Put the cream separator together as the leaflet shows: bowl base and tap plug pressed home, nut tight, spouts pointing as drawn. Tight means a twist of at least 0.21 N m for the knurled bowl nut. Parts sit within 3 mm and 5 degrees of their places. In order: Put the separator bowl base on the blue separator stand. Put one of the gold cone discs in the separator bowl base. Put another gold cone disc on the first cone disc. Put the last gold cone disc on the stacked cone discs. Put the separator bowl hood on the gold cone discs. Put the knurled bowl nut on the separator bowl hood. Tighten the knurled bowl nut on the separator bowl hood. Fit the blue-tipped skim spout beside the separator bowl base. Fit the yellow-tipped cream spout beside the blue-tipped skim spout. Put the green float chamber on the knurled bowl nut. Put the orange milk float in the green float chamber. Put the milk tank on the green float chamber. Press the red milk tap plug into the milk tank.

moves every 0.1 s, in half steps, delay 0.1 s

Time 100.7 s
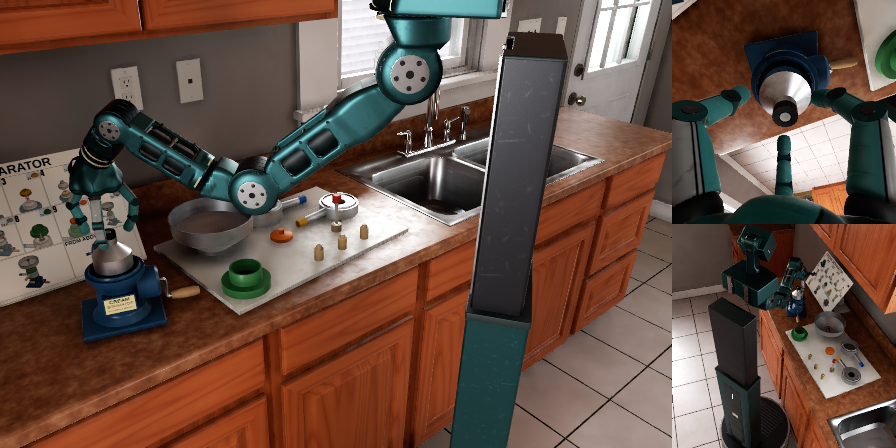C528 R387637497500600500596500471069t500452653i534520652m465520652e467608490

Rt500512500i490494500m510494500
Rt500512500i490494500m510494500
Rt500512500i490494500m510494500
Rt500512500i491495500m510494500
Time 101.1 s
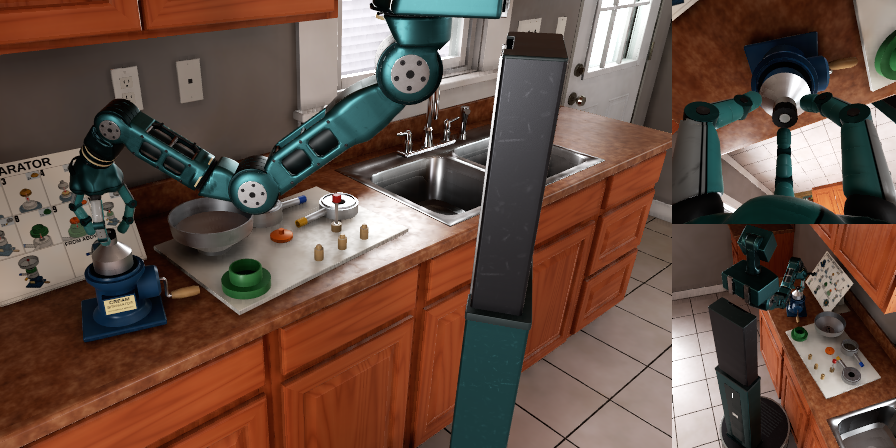C528 R387637498500600500596500471041t500467653i523513652m477513652e467608490

Rt500513500i496498500m504498500
Rt500502499i498499499m502499499
Rt500507496i486492493m513492493
R504502500500510500500t500516490i473484482m527484482
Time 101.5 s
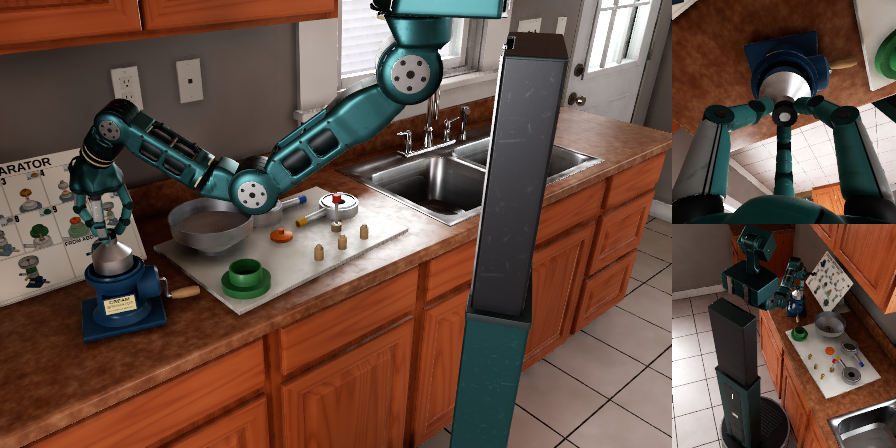C528 R387637498500600500596500471027t500478652i518511653m481511653e467608490

R504500500500540500500t500528483i462478468m538478468
R502498500500566500500
R502498500500580500500t500524485i465480470
R502496500500584500500i465480471m537479470
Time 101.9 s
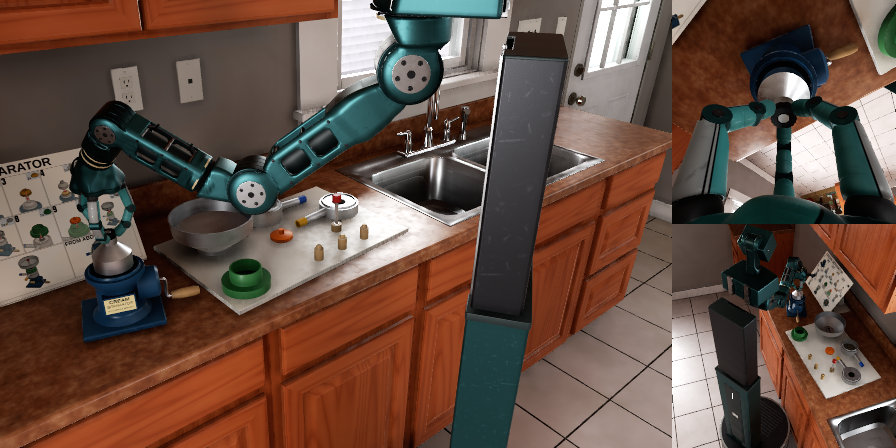C528 R388638498501600500582499443022t500481650i516509651m482510651e465606487

R502496500502584500500
R502496500502584500500
R504496500502582502500
R504496500502580502500
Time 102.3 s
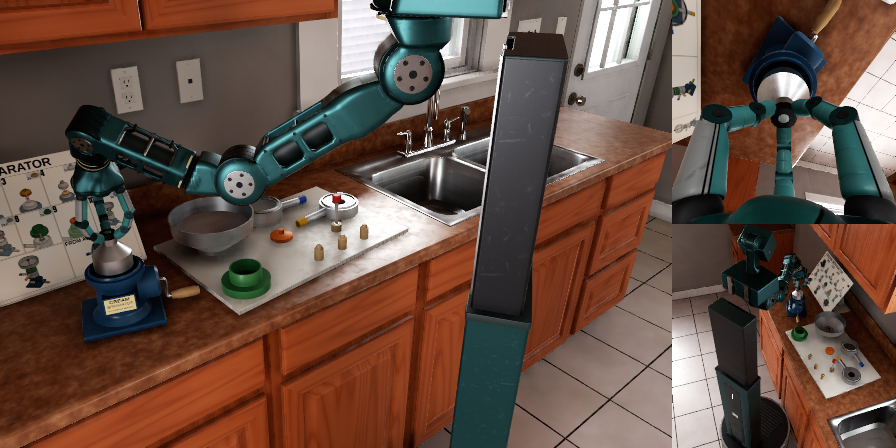C528 R388638498501600499530499405022t500481649i516509651m482510651e459597484

R504494501502570500500
R506494501502558500500
R508494501502550500500
R510494503502532500500
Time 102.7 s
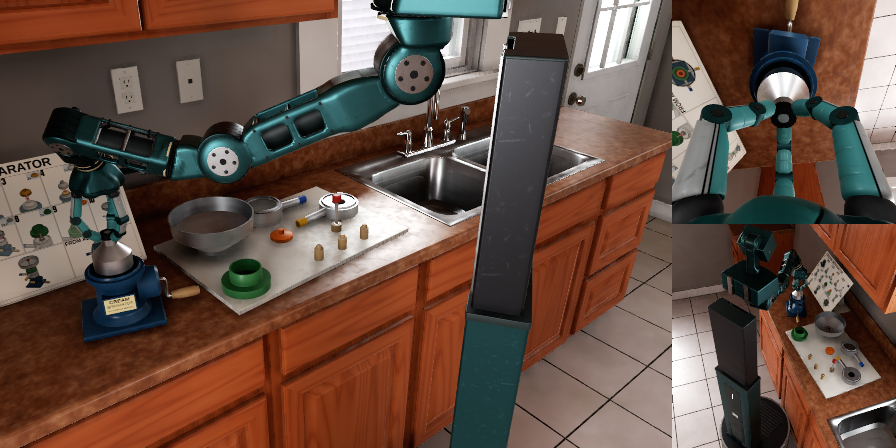C528 R388638498501600500488500401022t500480649i516509651m483510651e453585483

R510494503500514502500
R510494503500504502500
hold
hold
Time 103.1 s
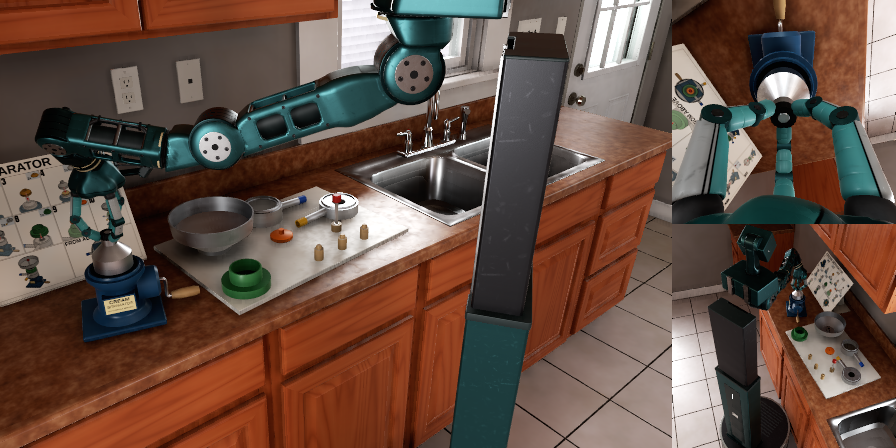C528 R388638498502600500482500402022t500480649i516509651m483510651e452582483

Rt500519490i472484480m529483480
R510496503t500507497i489494495m511494495
Rt500499500i500500501m500500501
R510496503500498502500t500499500i501500500m499501500
R508498503500482502500t500499499i501500499
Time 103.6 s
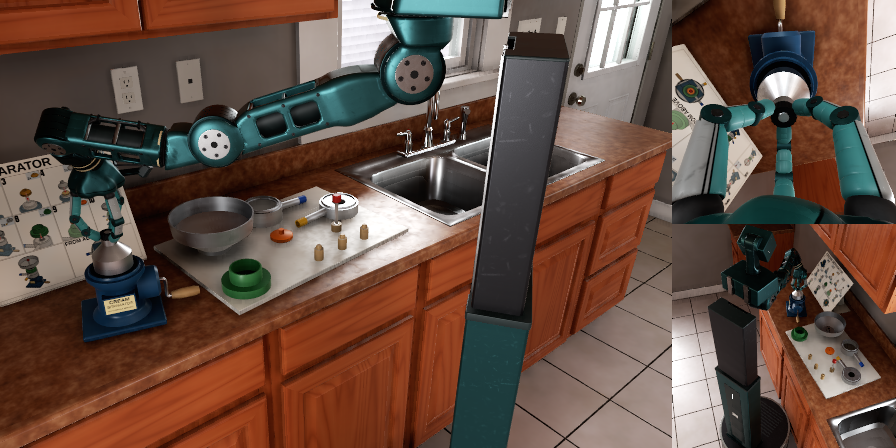C528 R387638498501600500482500402026t500478650i519511653m482511652e452582483

R508498503500464502500t500499499i501500498m498501499
R510498501500452502500t500494500i504503499m494504500
R510496501500450500500t500491502i507504500m492504501
R508498501500438500500i508505500
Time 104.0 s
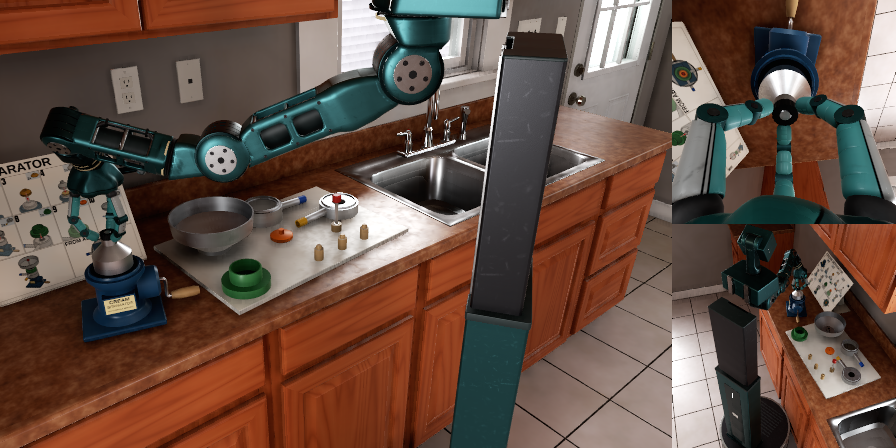C528 R387637498501600500511500401036t500473650i523513652m477513652e457593483

R506500501498416500500t500497502i505503500
R506502501500400500500t500499501i502501500m498501500
R504500501500394502500t500500501
R504500501500392502500i499500501
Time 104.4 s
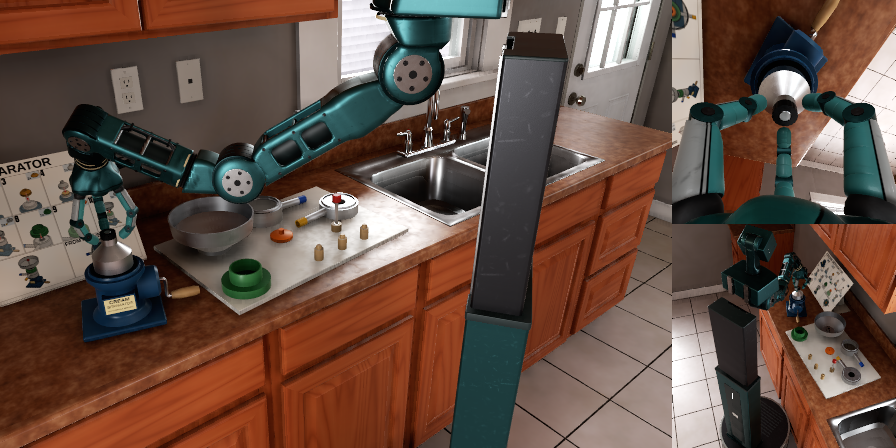C528 R387637498501600500562500422045t500469652i528516652m474515652e463604485

R506500503500394500500
R504498501500420500500
R504498501498460502500
hold
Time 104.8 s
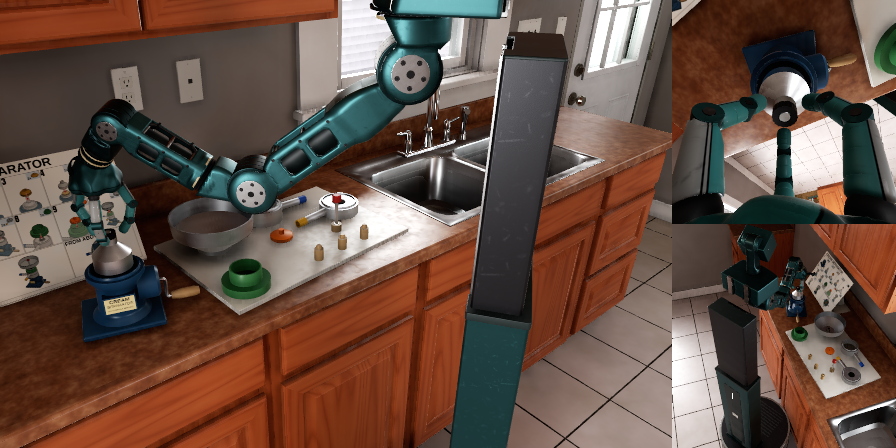C528 R387637498500600500597500476045t500469652i527516653m473515652e466608490

hold
Ri499499500
R506502501t500506500i494497500m505497500
R506504501t500511500i490494500m510494500
